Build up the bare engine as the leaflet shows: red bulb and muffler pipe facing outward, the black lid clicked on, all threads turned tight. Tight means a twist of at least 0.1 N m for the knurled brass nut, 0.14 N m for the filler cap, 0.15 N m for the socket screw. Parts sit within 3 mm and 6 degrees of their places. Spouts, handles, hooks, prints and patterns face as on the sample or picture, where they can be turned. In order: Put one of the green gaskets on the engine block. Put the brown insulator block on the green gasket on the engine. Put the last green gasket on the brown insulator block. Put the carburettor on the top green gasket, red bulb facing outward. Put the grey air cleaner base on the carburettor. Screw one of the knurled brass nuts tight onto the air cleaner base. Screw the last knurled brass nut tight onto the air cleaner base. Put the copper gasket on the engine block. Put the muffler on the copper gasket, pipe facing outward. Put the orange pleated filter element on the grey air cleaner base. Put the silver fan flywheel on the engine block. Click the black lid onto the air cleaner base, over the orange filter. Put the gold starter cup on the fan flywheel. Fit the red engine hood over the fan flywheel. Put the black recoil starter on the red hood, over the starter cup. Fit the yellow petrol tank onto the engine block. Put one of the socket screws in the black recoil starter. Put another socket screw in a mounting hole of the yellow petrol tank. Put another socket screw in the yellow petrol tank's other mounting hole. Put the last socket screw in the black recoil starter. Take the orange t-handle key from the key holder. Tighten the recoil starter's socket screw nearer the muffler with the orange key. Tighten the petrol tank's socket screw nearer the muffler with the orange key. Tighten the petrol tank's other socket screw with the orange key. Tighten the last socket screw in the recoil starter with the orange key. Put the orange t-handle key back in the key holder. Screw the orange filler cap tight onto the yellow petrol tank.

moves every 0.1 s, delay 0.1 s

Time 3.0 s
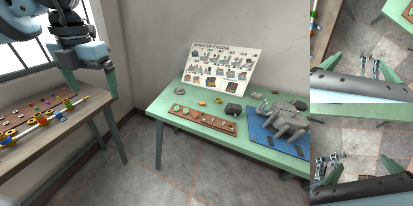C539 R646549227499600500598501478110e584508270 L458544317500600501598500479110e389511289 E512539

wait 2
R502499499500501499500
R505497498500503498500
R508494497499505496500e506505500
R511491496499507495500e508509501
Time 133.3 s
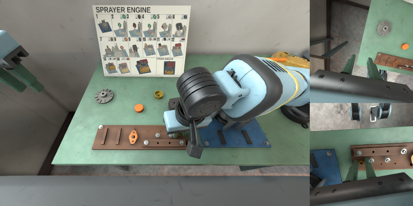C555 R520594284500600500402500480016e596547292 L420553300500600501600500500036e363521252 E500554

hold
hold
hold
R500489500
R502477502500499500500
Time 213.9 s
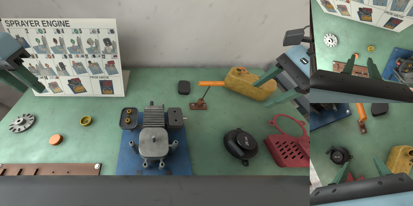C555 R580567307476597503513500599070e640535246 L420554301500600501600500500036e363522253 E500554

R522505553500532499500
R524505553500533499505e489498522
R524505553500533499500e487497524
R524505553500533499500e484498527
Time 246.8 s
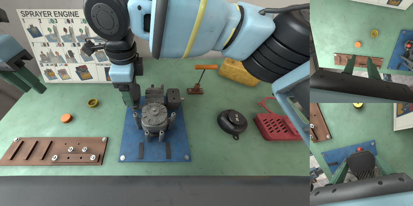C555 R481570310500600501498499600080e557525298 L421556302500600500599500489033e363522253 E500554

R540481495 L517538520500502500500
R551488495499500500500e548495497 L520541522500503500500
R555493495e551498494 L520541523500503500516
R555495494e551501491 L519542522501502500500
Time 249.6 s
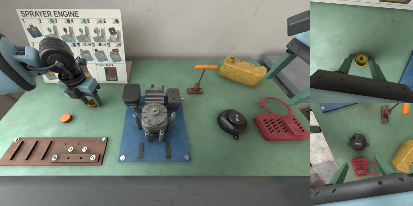C555 R579555299502600500496500600080e636526255 L436596319500600500599500483049e375535272 E500554

L500500500501500500460
L500500500500500500460
L500500500500500500460
hold
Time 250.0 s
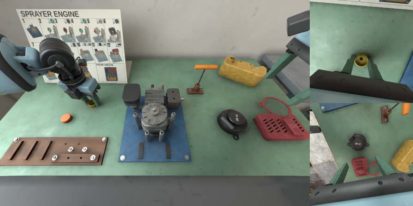C555 R579555299502600500496500600080e636526255 L436597319500600500599500483037e375535272 E500554

hold
hold
L502488499500501500500
L506476497500502500500
L519467493500505500500
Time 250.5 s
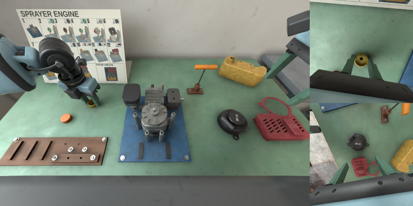C555 R579555299502600500496500600080e636526254 L436595319500600501598500482037e375534272 E500554

L531464488499508500500
L538463486500511500500e520479516
L540464485500511500500e523478517
L541464484500511500500e525479517
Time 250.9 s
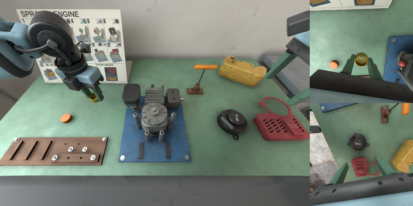C555 R579555299502600500496500600080e636526255 L447580315500600501596500471037e380527277 E500554

L541466484499511500500e528480517
L544474483499512500500e532482518
L548484482500513500500e536486519
L550492481500514499500e541490519
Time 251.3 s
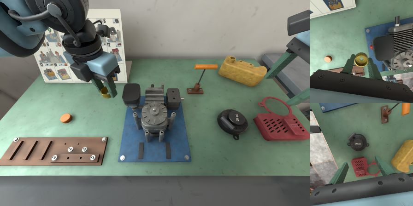C555 R579554299502600500496500600080e636526255 L466565307500600500589500455037e393518284 E500554

L552497480500514499500e544492518
L551499480500514500500e546493516
L549499481500514500500e546494513
L537502486500510499500
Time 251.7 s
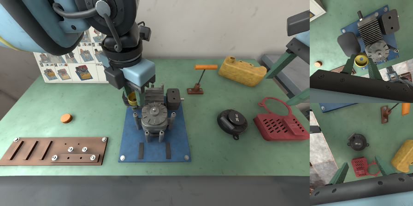C555 R579555299502600500496500600080e636526255 L488563299500600501578501437037e412514292 E500554

L522504492500506499500
L509503497
L502501499
hold
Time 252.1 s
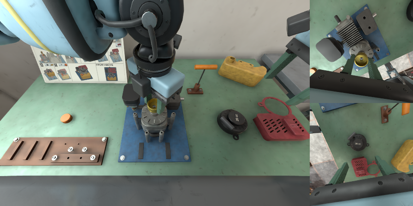C555 R579555299502600500496500600080e636526255 L500564294500600500571500429037e422514295 E500554

hold
hold
L500502500
L499504500
L499504500
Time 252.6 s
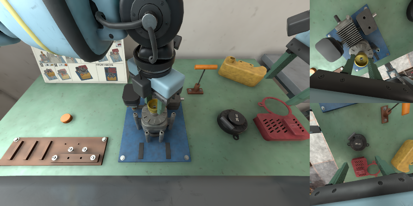C555 R579555299502600500496500600080e636526255 L500565294500600500571500429037e422514295 E500554

L500503500
L500503500
L500503500
L500502500
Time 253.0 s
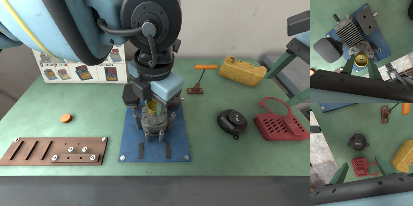C555 R579555299502600500496500600080e636526255 L499567294500600500571500429037e422515295 E500554

hold
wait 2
L500503500
L500505500
L500504500
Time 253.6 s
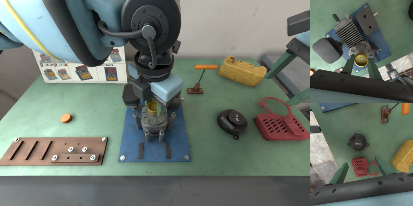C555 R579555299502600500496500600080e636526255 L499567294500600500571500429037e422516295 E500554

L500503500500500500510
L500502500500500500507
hold
hold
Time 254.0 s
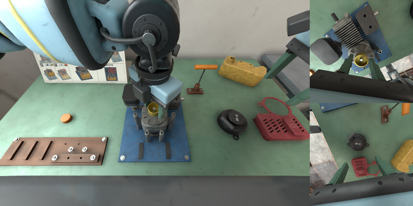C555 R579555299502600500496500600080e636526255 L500569294500600500571500429047e422517296 E500554

hold
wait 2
R506505499500492500500 L499488501
R514511498500483500500 L493477501500498500500
R521517496500475500500 L475478502500493500500
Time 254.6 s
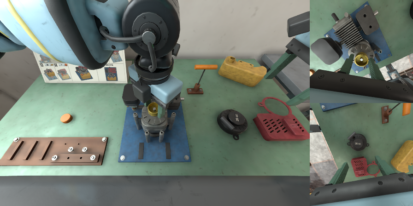C555 R580555299502600500492500600080e636526254 L499567294500600500571500429044e422516295 E500554

R526521496500468500500 L455485503500487500500e458493486
R528523496500465500500 L445490504500485500500e449496481
R529524495500465500462 L443493504500484500500e447500477
R529524495501465500500 L443495504499484500500e449504474
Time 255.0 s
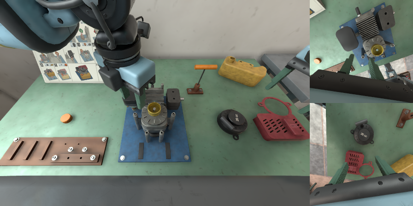C555 R590564298501600500449501586080e641532244 L483560296501600501581500442044e406513290 E500554

R529523495501464500500 L443495504499484501500e451505471
R529523494500464500500 L443494504500484501500e455508469
R529523495500464499500 L443494504500484501500e458508466
R530523495500464499500 L443495504500484501500e461509464
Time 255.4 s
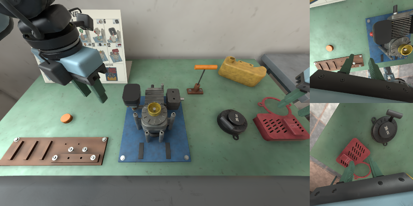C555 R603575295500600500412500548042e644535232 L458557298501600501593500463044e384515277 E500554

R528522495500466499500 L443495505500484500500e465511463
R521517496500474500500 L443495505500484500500e471511464
R513511498500484500500 L446495504500485501500e475511466
R506504499500492500500 L459496503500488501500e484508476
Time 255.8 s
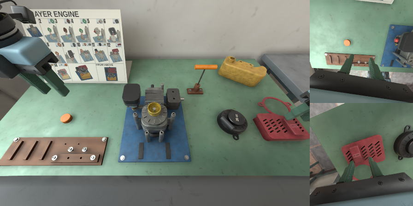C555 R614584293500600499400500502042e646537223 L432555299501600501599499487044e368520260 E500554

R501501500 L475498502500493501500e491503485
L489499502500497501500e496502494
Le499501499
hold
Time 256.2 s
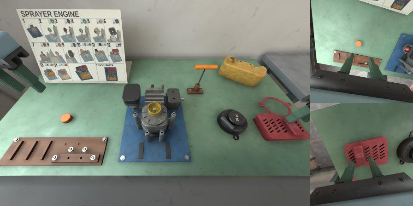C555 R616585293500600499400500495042e646537223 L420554300500600501600500500044e363522253 E500554

hold
hold
hold
R501505500500501500500
R502511500
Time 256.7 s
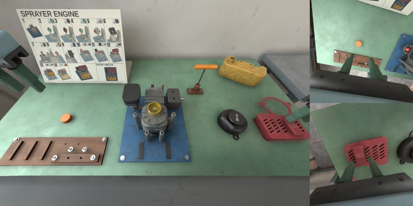C555 R616585293500600499400500495042e646537223 L420554300500600501600500500044e363522253 E500554

R502515500
R501516500
R500510500
R500503500
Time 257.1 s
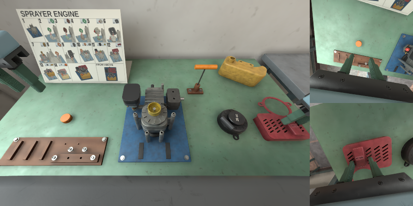C555 R616591293500600499400500496042e646538222 L420554300500600501600500500044e363522253 E500554

hold
R500500500500501500460
R500500500500501500460
R500500500500500500460
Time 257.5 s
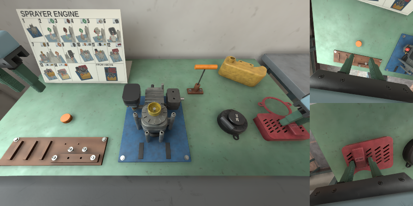C555 R616591293500600499400500497033e646538222 L420554301500600501600500500044e363522253 E500554

hold
hold
hold
R497487500500502500500
R492474501500506500500
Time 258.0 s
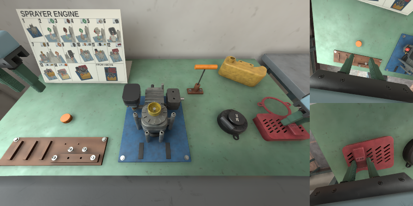C555 R616591293500600499400500497030e646538222 L420554301500600501600500500044e363522253 E500554

R475466504500518500500
R459465507499530501500
R452469508499536501500
R451476508499538501500
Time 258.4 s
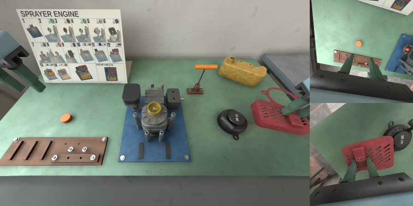C555 R604576295500600499404500530030e645536229 L420554301500600501600500500044e363522253 E500554

R450479508500539501500e489490541
R450480508500539500500e485487541 Le500498499
R451480508500538500500e482487542
R451481507499538501500e479487541
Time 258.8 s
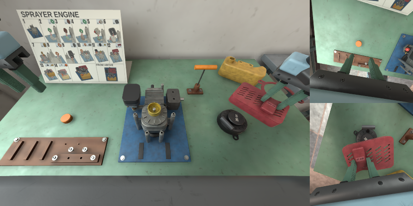C555 R582567299500600500436500577030e640532247 L420554301499600501600501500044e363522253 E500554

R451480508500539501500e475482540
R451480508500539501500
R451480507500539501500
R451481507499539501500
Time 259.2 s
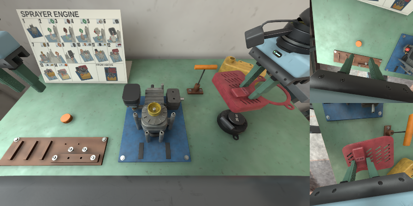C555 R561559302500600500489500599030e629525265 L420554301500600501600501500044e363522253 E500554

R451482508499538501500e464477530
R451484508500538500500e461476527
R451489508500539500500e460478524
R451496508500539500500e460482521
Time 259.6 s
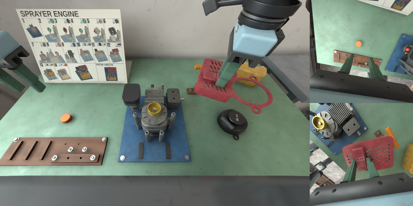C555 R539551305501600500545499589030e613516279 L420554300499600501600501500044e363522253 E500554

R452501508500538501500e459484518
R452505507500538501500
R452508507500538500500
R452514508500538500500
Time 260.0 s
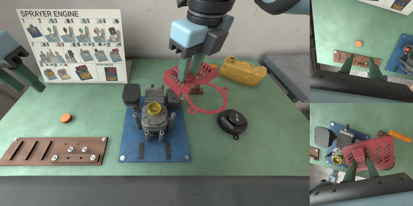C555 R518553308501600500587499550030e594508287 L420554301500600501600500500044e363522253 E500554

R455522508500535500500
R463529506500529500500
R479528503500517501500e483507506
R494522502501506501500
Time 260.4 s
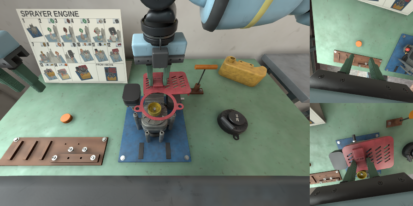C555 R500563311502600499600498505030e576509293 L420554300500600501600500500044e363522253 E500554

R501512500
R501504500500500500500
hold
hold
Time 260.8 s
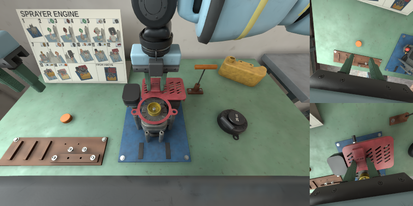C555 R500567311501600500600499502030e575511294 L420554300500600501600500500044e363522253 E500554

hold
R501502500
R500504500
R500505500
R500504500
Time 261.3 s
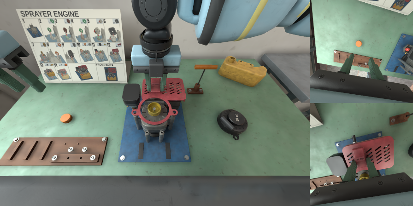C555 R500568311501600500600499503030e575511294 L420554301500600501600500500044e363522253 E500554

R500504500
R500503500
R500503500
hold
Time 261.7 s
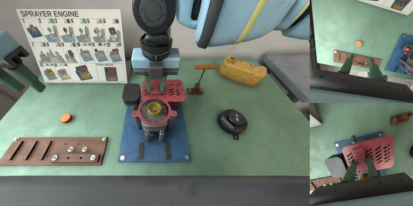C555 R500570311501600500600499503030e575512295 L420554300500600501600500500044e363522253 E500554

hold
hold
R500500500
R500501500500501500510
R500502500500501500507
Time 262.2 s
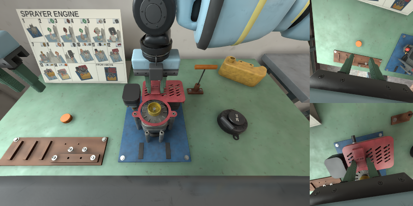C555 R500570311501600500600499502030e575512295 L420554301500600501600500500044e363522253 E500554

hold
hold
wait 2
R504488499500498500500
R511478497500494500500
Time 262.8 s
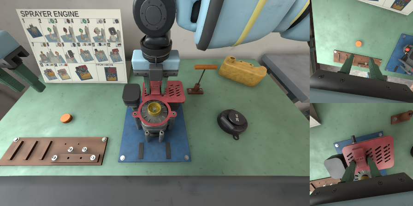C555 R500571311501600500600499502037e575513295 L420554301500600501600500500044e363522253 E500554

R531482493500483500500
R551493489500472500500e550502487
R561502488500468500500e558508482
R561508488500467500528e556514479
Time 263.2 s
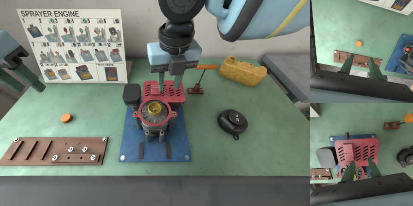C555 R513564308501600500597499526037e588512291 L420554301500600501600500500044e363522253 E500554

R560514487499467500500e555519475
R559517487499468499500e552519471
R558520488500469499500
R558521488500469499500
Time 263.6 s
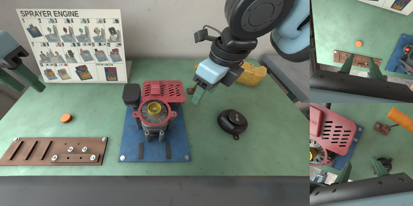C555 R539569303500600500573500569065e613519280 L420554301500600501600500500044e363522253 E500554

R558522487500469499500
R554521488500470499500
R541516491500477499500
R525509495499486499500
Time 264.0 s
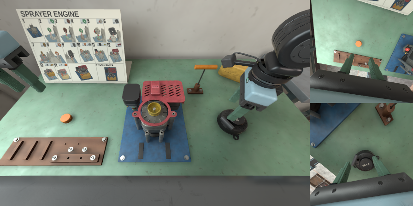C555 R564579298501600500534500594065e632529262 L420554301500600501600500500044e363522253 E500554

R511504498499493500500
R503501500500498500500
hold
hold
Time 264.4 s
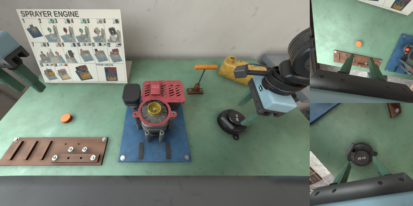C555 R570581296501600499521501598065e636531255 L420554301500600501600500500044e363522253 E500554

R500512501e500501501
R500522501e500504500
R500520500
R500512500
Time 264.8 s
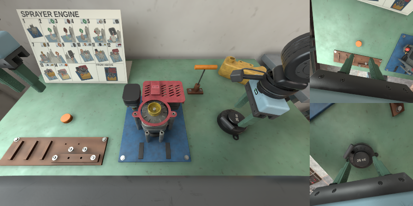C555 R570586297501600499522500598065e636532256 L420554301500600501600500500044e363522253 E500554

R500505500
hold
hold
R500500500500500500460
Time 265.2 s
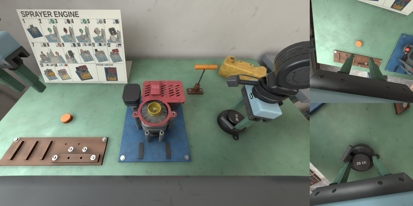C555 R570589296501600499522500598065e636534256 L420554301500600501600500500044e363522253 E500554

R500500500500500500460
R500500500500500500460
R500500500500500500490
R500500500500500500490
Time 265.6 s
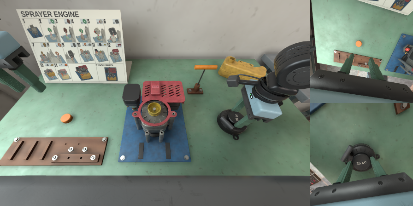C555 R570589296501600499522500598053e636534256 L420554301500600501600500500044e363522253 E500554

R500500500500500500490
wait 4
R497488500500502500500
R492476500500504500500
R477467499500512500500
R462463498500520500500e479478529
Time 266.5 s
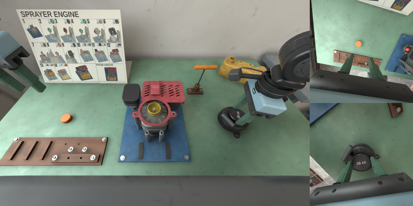C555 R568583296501600499527500596053e635532257 L420554301500600501600500500044e363522253 E500554

R454463498500524500500e472474534
R452464498500525501500e469473532
R453464498500525501500e465470529
R453465498500525500500e462468526
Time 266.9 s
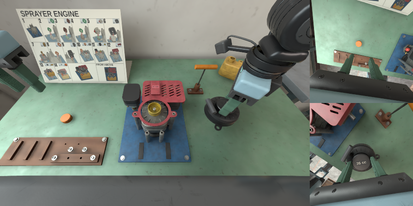C555 R548567295501600500559500581053e623521271 L420554301500600501600500500044e363522253 E500554

R450471497500526500500
R447478497500528501500
R445483497500530501500
R443488498500531500500e447473515
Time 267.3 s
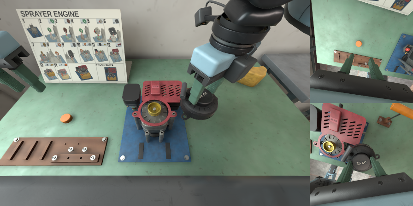C555 R526555294501600500586499550053e605508282 L420554301500600501600500500044e363522253 E500554

R442494498500531500500
R445500497500529500500
R462507498500521500500
R481510500500511501500
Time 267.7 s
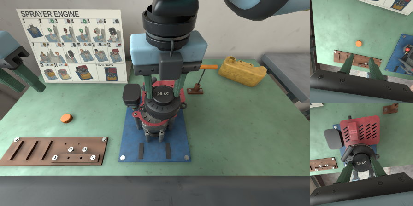C555 R502554293502600499600498509053e581499288 L420554301500600501600500500044e363522253 E500554

R494508501500504501500
hold
hold
hold
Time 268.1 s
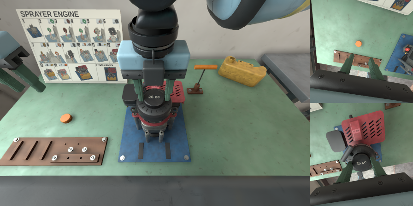C555 R499557293502600499600498503053e576499289 L420554301500600501600500500044e363522253 E500554

R500503500
R500507500
R500510500
R500509500
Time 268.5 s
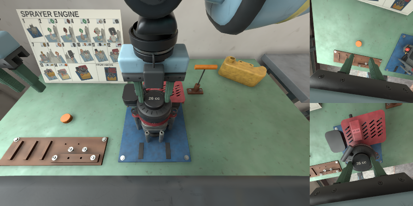C555 R499559293502600500600498503053e576500289 L420554301500600501600500500044e363522253 E500554

R500505500
hold
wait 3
R500500500
R500502500
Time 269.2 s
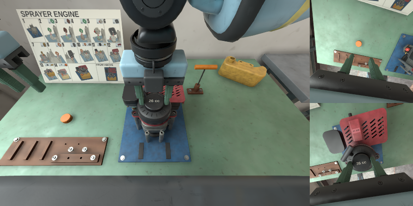C555 R499561293502600499600498503053e576501290 L420554301500600501600500500044e363522253 E500554

R500503499
R500503499e500498499
R500503500
hold
